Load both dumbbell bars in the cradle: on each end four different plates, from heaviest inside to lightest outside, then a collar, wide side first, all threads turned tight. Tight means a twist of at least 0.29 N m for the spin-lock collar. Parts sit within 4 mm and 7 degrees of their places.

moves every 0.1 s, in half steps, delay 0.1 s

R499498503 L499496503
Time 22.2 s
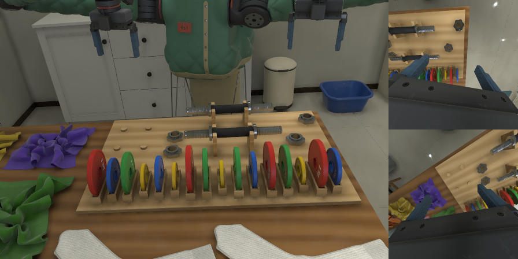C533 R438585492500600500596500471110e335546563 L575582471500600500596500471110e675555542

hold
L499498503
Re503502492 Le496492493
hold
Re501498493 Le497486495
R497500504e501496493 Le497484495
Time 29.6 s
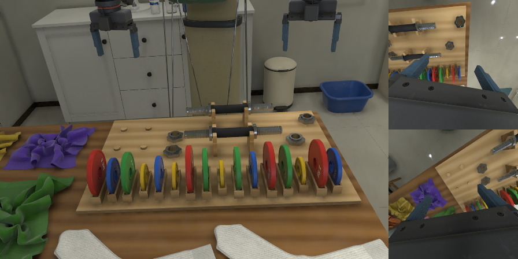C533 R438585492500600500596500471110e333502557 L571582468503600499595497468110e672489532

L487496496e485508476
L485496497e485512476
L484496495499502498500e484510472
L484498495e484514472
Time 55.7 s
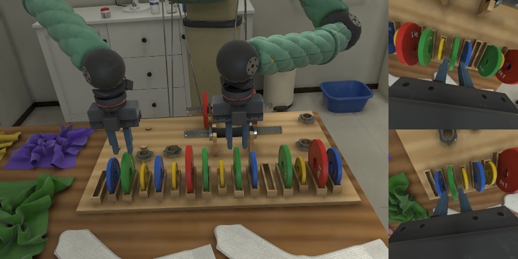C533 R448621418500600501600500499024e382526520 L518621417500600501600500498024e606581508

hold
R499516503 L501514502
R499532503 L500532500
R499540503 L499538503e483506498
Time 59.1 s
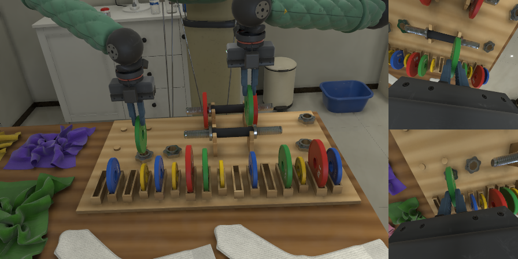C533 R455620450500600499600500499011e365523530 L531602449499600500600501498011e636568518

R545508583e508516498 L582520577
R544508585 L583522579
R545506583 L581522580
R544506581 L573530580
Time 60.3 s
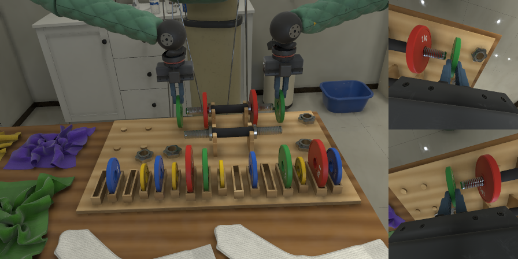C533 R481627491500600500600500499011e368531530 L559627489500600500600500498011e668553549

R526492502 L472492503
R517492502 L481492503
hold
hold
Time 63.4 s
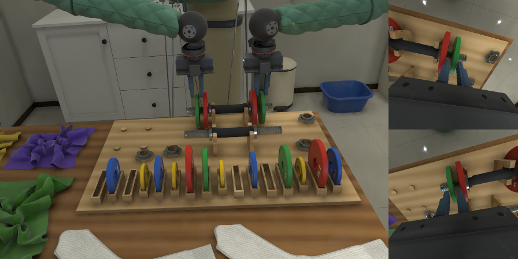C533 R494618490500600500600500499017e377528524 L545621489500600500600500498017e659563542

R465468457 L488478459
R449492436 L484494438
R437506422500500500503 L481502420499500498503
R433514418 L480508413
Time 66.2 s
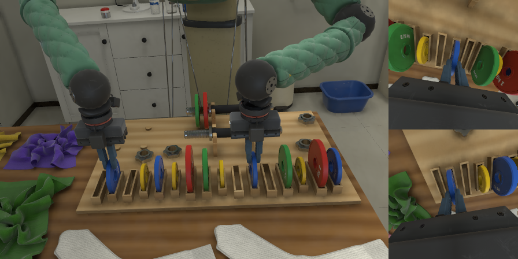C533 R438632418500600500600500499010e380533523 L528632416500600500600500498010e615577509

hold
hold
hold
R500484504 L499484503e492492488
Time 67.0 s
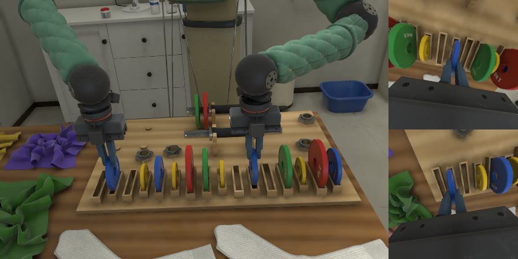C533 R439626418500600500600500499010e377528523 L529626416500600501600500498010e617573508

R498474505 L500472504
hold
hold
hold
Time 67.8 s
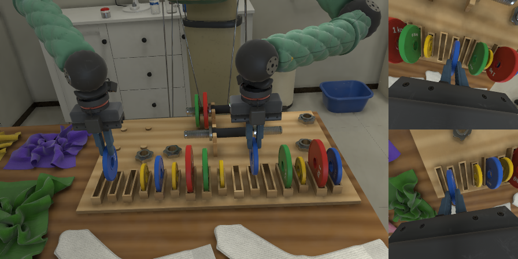C533 R439621419500600500600500499010e376526524 L529621417500600500600500498010e619572508

R538492575 L533450577
R547504591 L539446588
R548506592 L540444592500500500500
R549510594 L541452593
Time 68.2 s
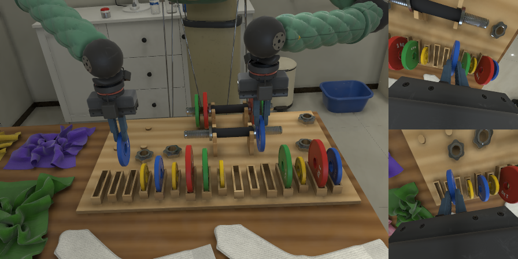C533 R448620435500600499600500499010e368524528 L537610434500600500600500498010e635568517

R549510596 L543464597
R552508597 L548486601
R549506594 L550510598e567472556
R550506593 L549532594e563472557
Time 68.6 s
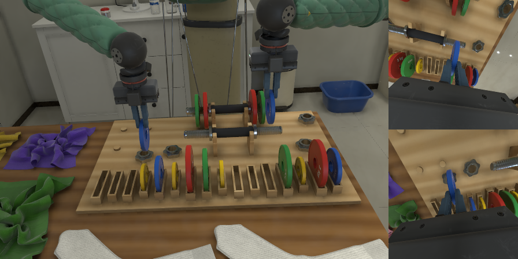C533 R459623454500600499600500499010e365526530 L547606454500600500600500498010e651562530

R551508595 L548546592
R550508593 L546554589
R549508594 L545554587
R547506591 L533552586
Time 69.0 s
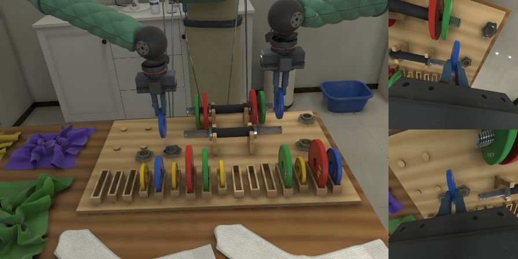C533 R470625473500600500600500499010e365529532 L557617473500600500600500498010e665554543

R544506585 L521548584
R534504566 L505538567
R525502544 L494522546
R523498522 L483508524
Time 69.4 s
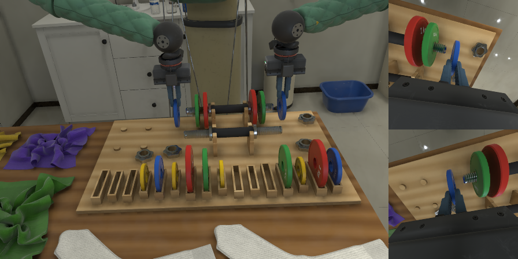C533 R478627488500600500600500499010e366532532 L561626487500600500600500498010e669552549

R524496508 L473498509
R526494502 L470494502
R526494502 L471494501
R517492502 L483494502
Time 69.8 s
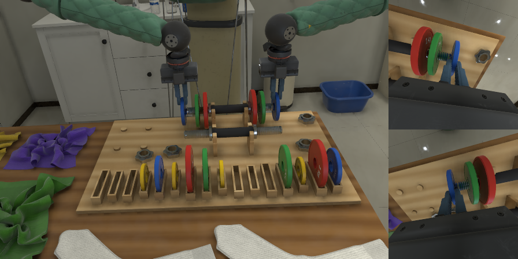C533 R484628490500600500600500499010e371534529 L556628489500600500600500498010e666557548

L491494505
hold
hold
R512496501 L486494503
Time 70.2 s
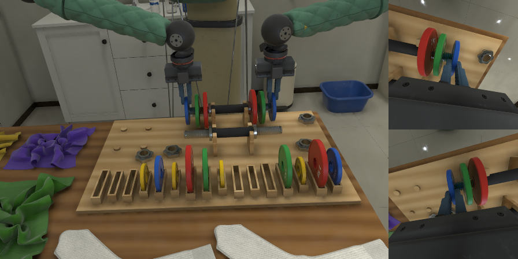C533 R485628490500600500600500499010e371534529 L554628489500600500600500498010e665558548

R526496502 L472494503
R530494502 L468494503
R523496502500500500510 L476496501500500500510
R514496502500500500506 L483496502498500501506
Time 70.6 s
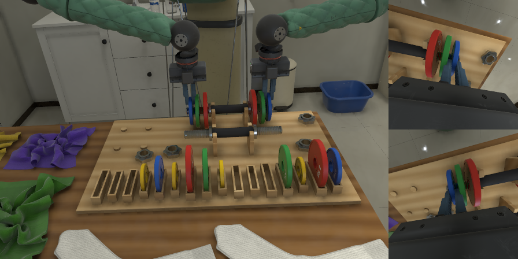C533 R490628490500600500600500499010e376535526 L549628490500600500600500498010e661563546

R506496504
L496498505500500500500
hold
hold
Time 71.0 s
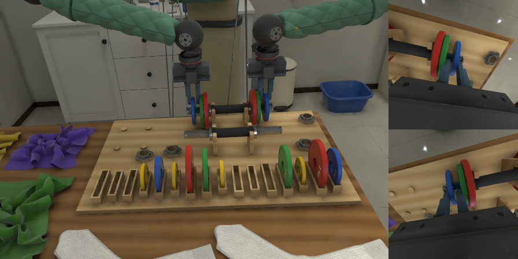C533 R491628490500600500600500499016e376535526 L548628490500600500600500498016e660564546

hold
hold
hold
hold
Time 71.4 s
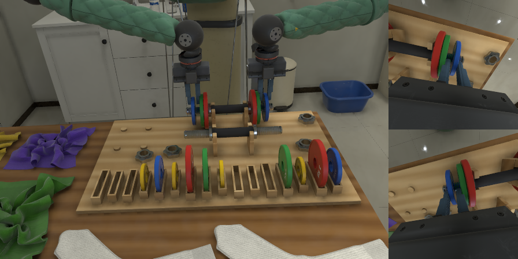C533 R491628490500600500600500499016e376535526 L548628490500600500600500498016e660564546

R499482503 L499480503
R499466503 L498458501
R495452496 L497434499
R489452483 L494422492
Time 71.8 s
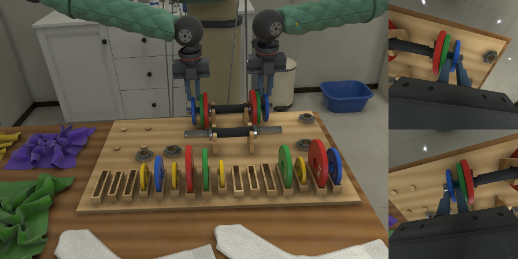C533 R491622490500600500600500499016e375532525 L548621489500600500600500498016e661562544

R479470459 L484436472
R469488435 L473462451
R461502419 L458490427
R456506410500500500503 L450504411500500500503
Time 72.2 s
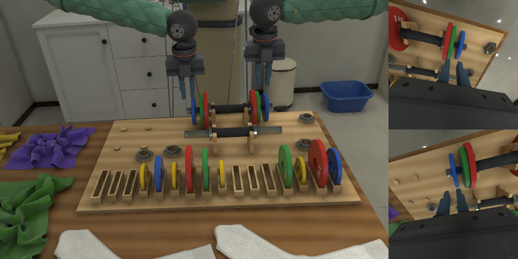C533 R486619477500600500600500499016e374528525 L543613479500600500600500498016e654565537

R458506409 L446508404
R458504409 L446510404
R458502409 L447508406
R458504409 L447508406e416524438
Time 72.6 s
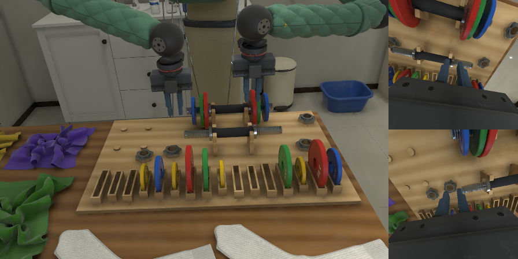C533 R476621457500600501600500499019e376528524 L531615458500600501600500498019e638574525

R459504411 L447508406e415518436
R457506412 L447510406e412514438
R455504408498500501503 L445510402498500501503
R457504407 L445510402
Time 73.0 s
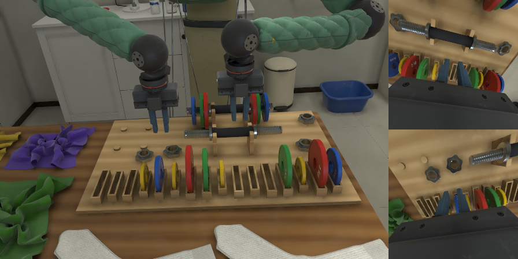C533 R468623440500600501600500499019e379528522 L521618441500600501600500498019e625576516

R460504413 L448510408
R461502421 L452508415
R471500439 L462504434497500499500
R480500461 L474502455
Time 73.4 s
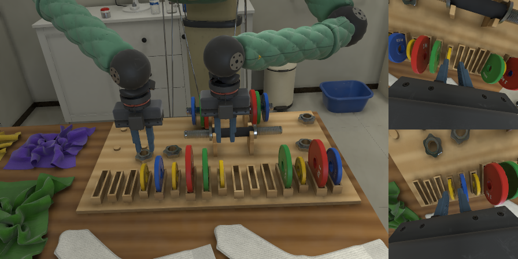C533 R460624420500600501600500499022e388530518 L510621420500600501600500498022e605576504

R492498484 L487498480
L495496496
R499494503
hold
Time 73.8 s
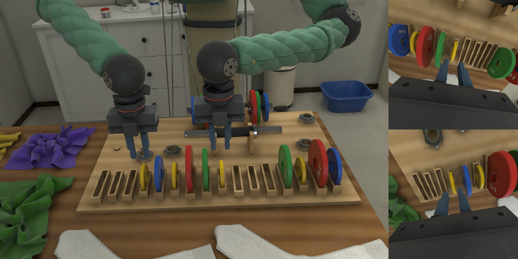C533 R459625418500600500600500499022e389530518 L508621417500600500600500498022e602576502

R499498503 L499500503
R499510503 L499514503
R499524503 L499532503
R499540503 L499554503
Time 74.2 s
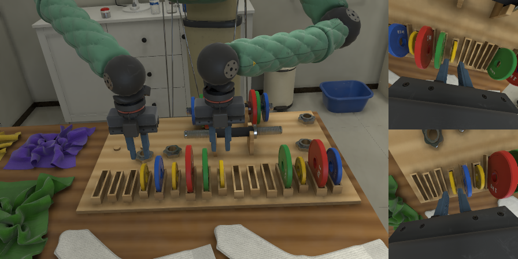C533 R459627418500600500600500499022e390531518 L509624417500600500600500498022e602577503

R499548503 L499562503
R499542503 L499554503
R499528503499500498478 L499538503500500500478
R499512503 L499518503
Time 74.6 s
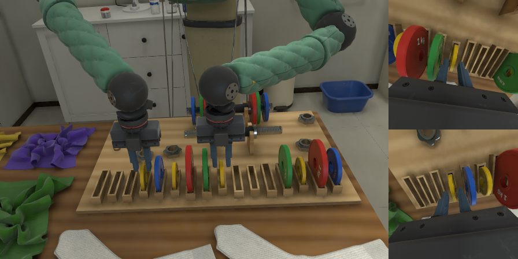C533 R459636417500600500600500499022e393536518 L509636417500600500600500498022e600581505

hold
R497498504
L499496503
hold
hold
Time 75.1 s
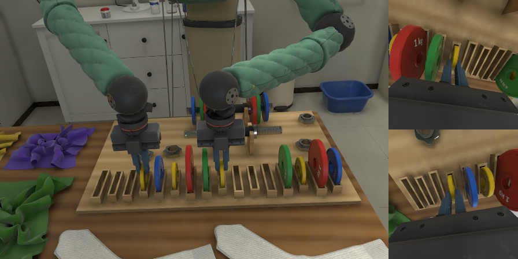C533 R459637418501600500600499499009e393537518 L509637417500600500600500498009e600581506

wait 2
R499480503 L499480503e488490486
R499460503 L499460503
R499440503 L498438501
R500432504 L497434504
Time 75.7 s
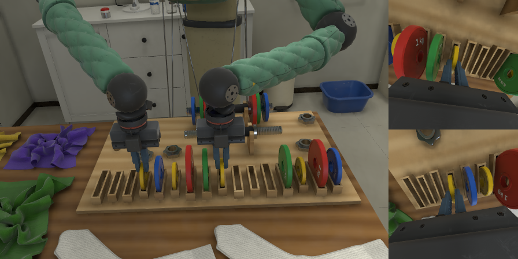C533 R459633418500600500600500499009e391533518 L509633417500600500600500498009e602579504

R499450503 L498452505
hold
hold
hold
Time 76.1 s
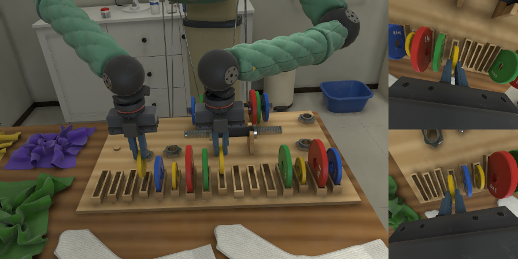C533 R459626418500600500600500499009e389531518 L509626417500600500600500498009e602577503

hold
L499494503
R498492505
hold
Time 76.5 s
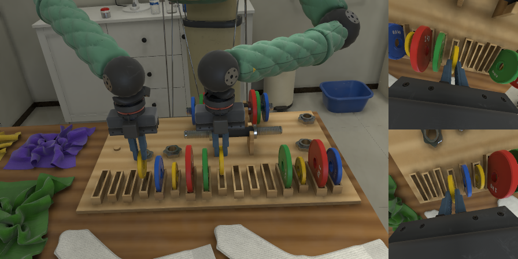C533 R459626417501600500600499499009e389531518 L509626417500600500600500498009e602577503

hold
hold
R503494514 L509488513
R507494528 L519478528
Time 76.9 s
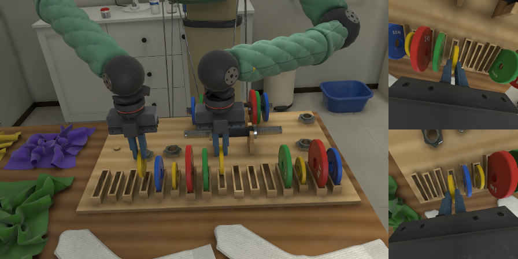C533 R459625418501600500600499499009e389530518 L509626417500600500600500498009e603577504

R513494547 L536466551
R519494562 L546458568
R519494576 L557450576
R521496584 L560448582e570482531
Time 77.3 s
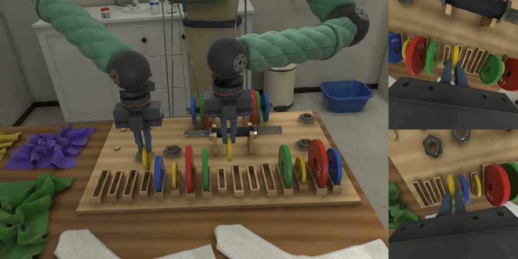C533 R462625428500600500600500499009e382529521 L517619428500600500600500498009e617576510

R524498586 L561450583
R524500586 L561456583
R524500586 L564470584
R522500586e485506510 L566484585
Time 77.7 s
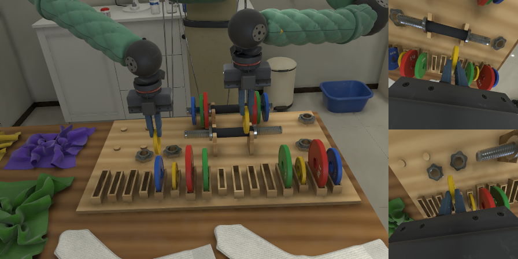C533 R467626446500600500600500499009e375530525 L530610445500600499600500498009e635571520

R522502586e488506508 L566506585
R520504587e490506507 L567522582
R523506587e493512508 L566536581
R520506587e495514507 L565542579
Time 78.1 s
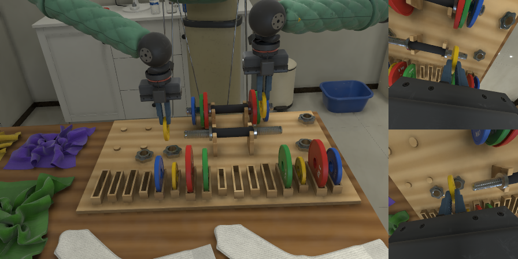C533 R472627463500600500600500499009e370530528 L544613462500600500600500498009e652565533

R520506587e494518510 L565544579
R519506585 L563544578
R519506580 L549544578
R516506570 L530544577
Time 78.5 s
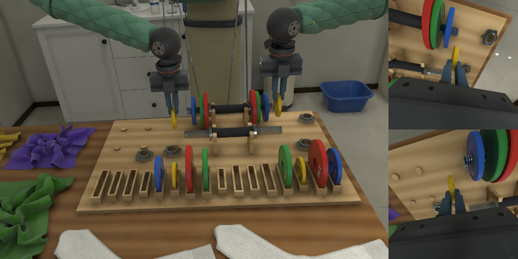C533 R477629481500600500600500499009e367532531 L558623478500600500600500498009e666555546

R511502553 L511534564
R508500534 L498522544
R514498518 L482510523
R522498507 L474500507
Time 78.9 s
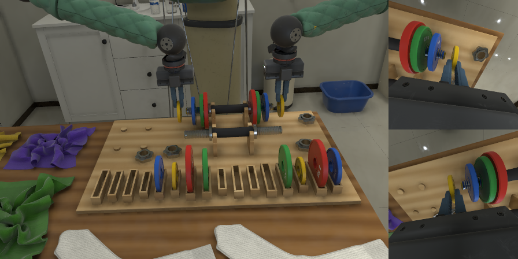C533 R480630491501600500600499499009e367534531 L560630489500600500600500498009e668555550

R528496501 L470496502
R528494501 L472496503
R517494502 L482494505
hold
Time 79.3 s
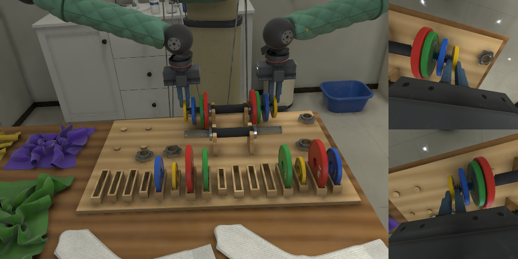C533 R485630490500600500600500499009e372535529 L554631489500600500600500498009e665560549

hold
hold
R506496504 L492496502
R513496503 L485496501
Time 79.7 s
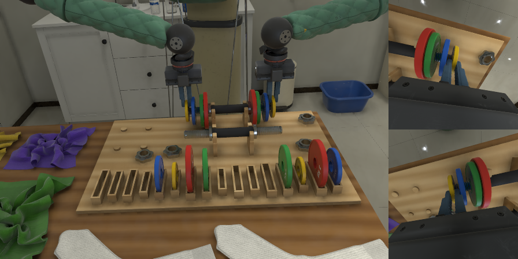C533 R485630490501600500600499499009e372535529 L554630489500600500600500498009e664560549

R517496502 L483496502
R515498503500500500510 L483498502500500500510
R511498503500500500506 L488498504500500500506
L493498504
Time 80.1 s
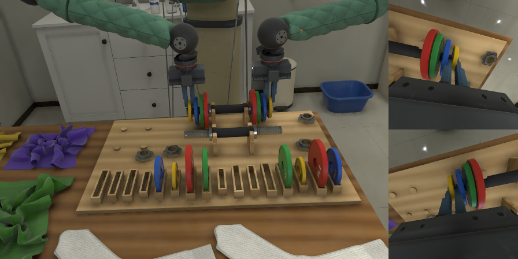C533 R488630490500600500600500499009e374536528 L551630489500600500600500498009e662562548

R499496503
hold
hold
hold
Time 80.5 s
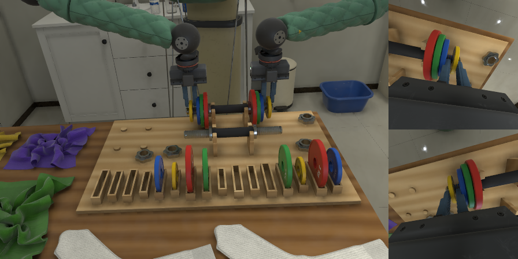C533 R489630491500600500600500499015e375536527 L551630490500600500600500498015e662563547

hold
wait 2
R498498501
hold
R499498503
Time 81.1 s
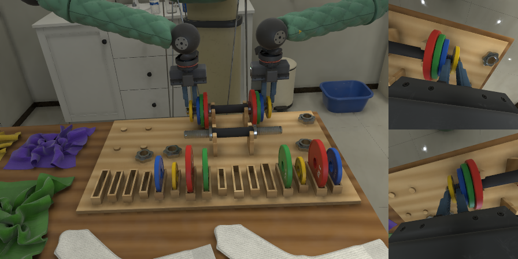C533 R489630490500600500600500499015e375536527 L551631490500600500600500498015e662563547

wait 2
R499480503 L499486503
R498464501 L499476503
R495452496498502501500 L501462502
R494456488500506500511 L504456503500500500505
